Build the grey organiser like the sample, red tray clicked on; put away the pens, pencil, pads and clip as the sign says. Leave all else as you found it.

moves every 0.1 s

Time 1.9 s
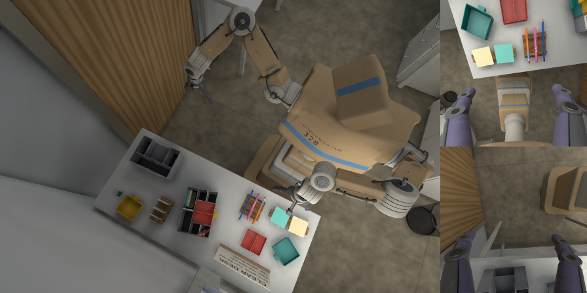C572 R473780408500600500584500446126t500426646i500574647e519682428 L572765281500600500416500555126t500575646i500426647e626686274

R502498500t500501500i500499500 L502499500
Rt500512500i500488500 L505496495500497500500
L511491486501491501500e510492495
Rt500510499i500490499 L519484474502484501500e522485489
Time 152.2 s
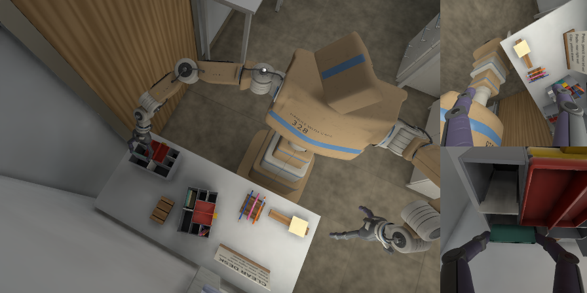C572 R403798337475579444591500459069t500455646i500541646e468719401 L611732258480596520421497439126t500575646i500426647e673671271

hold
R502500502
R502498501
hold
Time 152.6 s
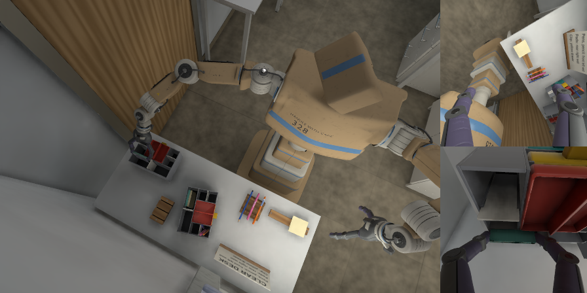C572 R403799337475579444591500459069t500455646i500541646e468720401 L611732258480596520421497439126t500575646i500426647e673671271

Rt500519498i500473495
Rt500506500i500491500
Rt500499500i500501500
Rt500497500i500503500
Rt500496500i500503500
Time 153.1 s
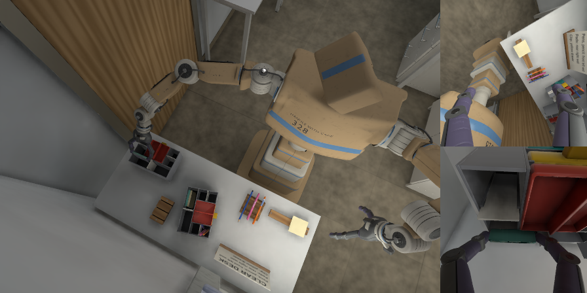C572 R403799337475579444591500459075t500452646i500544647e468720401 L611732258480596520421497439126t500575646i500426647e673671270

hold
Rt500499500i500503500
Rt500501500
R501496501
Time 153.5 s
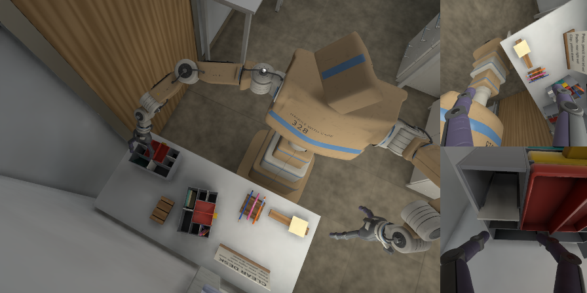C572 R403799337475579444591500459079t500451646i500547647e468720401 L611732258480596520421497439126t500575646i500426647e673671270

R502487502
R503477504t500501500
R504475504
R504478504
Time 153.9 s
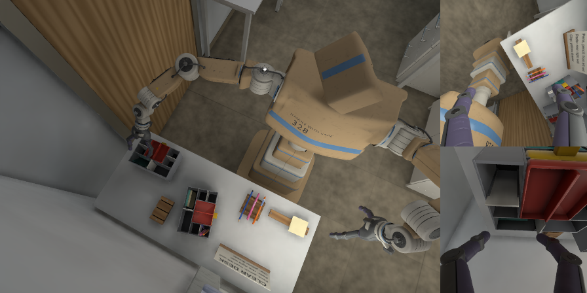C572 R404791338475579444591500459079t500452646i500547647e468718405 L611732258480596520421497439126t500575646i500426647e673671270

R503487502
hold
hold
hold
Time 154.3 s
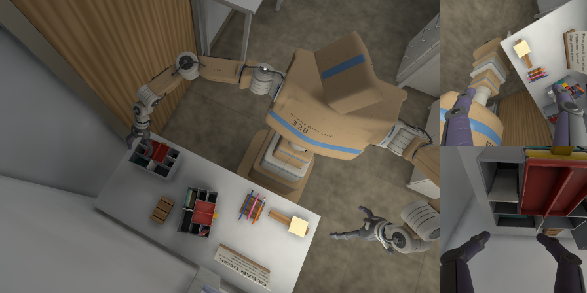C572 R404789339475579444591500459079t500452646i500547647e469717406 L611732258480596520421497439126t500575646i500426647e673671270

R513497496499501497500t500494500i500507500
R527497490497503494500
R540496483496505491500
R550497479496507488500
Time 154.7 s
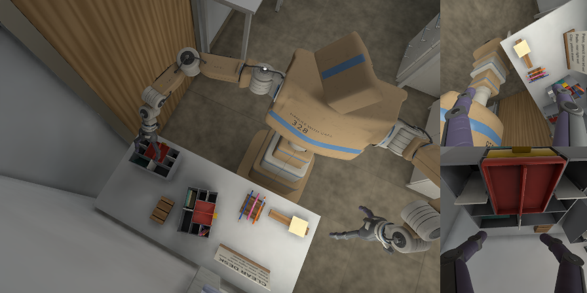C572 R414789334479579442589491455090t500446646i500553647e470717410 L611732258480596520421497439126t500575646i500426647e673671270

R556497475496507486500
R558497474496507485500
R559498475497507484500
R561499474497507483500
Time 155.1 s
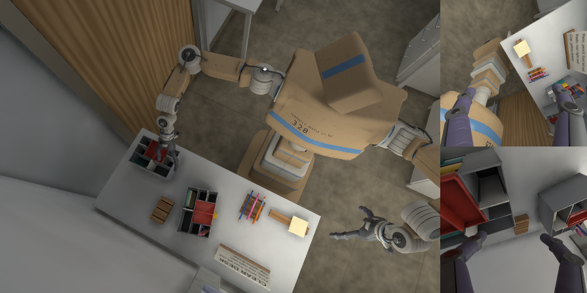C572 R441789322490580440578469445091t500446646i500554647e471717413 L611732258480596520421497439126t500575646i500426647e672671270

R559499474497507483500e496496488 Le497500500
R560500474498507483500
R558499474499507483500
R559501475500506482500
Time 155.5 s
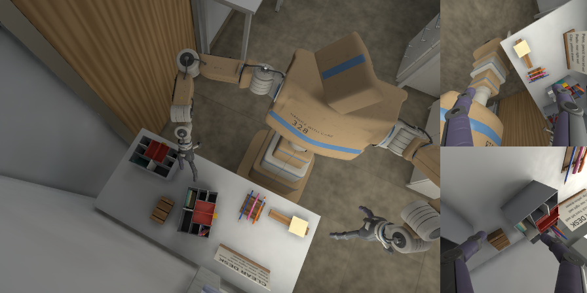C572 R466789311504579439561450439091t500446646i500554647e469716408 L611732258480596520421497439126t500575646i500426647e672671271

R560501474501507481500
R559501474502507482500
R560501473502507482500
R558502474503507481500e498500461
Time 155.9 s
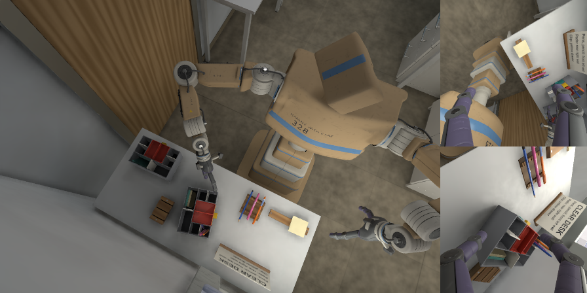C572 R488790301516579440542440432091t500446646i500554647e467716394 L611732258480596520421497439126t500575646i500426647e672671271

R559503474504507480500e501501455
R559503474505507481500e504503453
R559503474506508481500e507508454
R558504475507508481500e510510455
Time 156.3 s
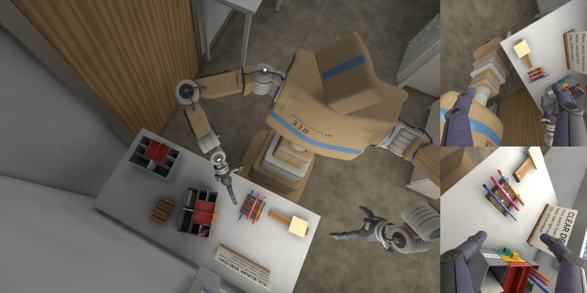C572 R513792290531576444517437424091t500446646i500554647e469717376 L611732258480596520421497439126t500575646i500426647e672671271

R559505474508507480500e514511453
R559505474509507480500
R557506474510507480500
R558506474511508480500
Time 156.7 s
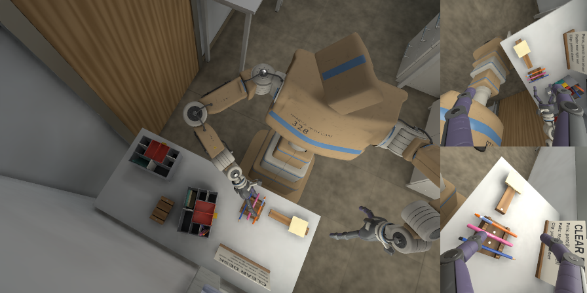C572 R539795279548572450491447415091t500446646i500554647e476723356 L611732258480596520421497439126t500575646i500426647e672671271

R557508475512508480500e529521460
R556509475514507480500
R556510475516507479500
R556512475517507479500
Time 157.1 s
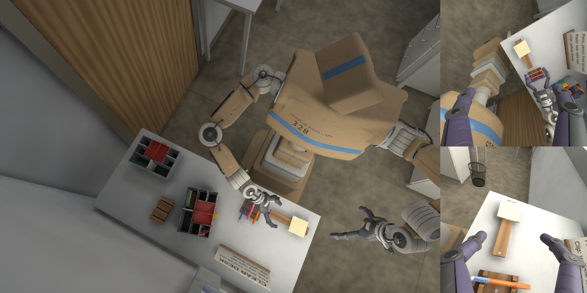C572 R567800266566564460467477408091t500446646i500554647e490733340 L611732258480596520421497439126t500575646i500426647e673671271

R549516478516506481500
R541520481514505484500
R525522489508503491500
R511519496
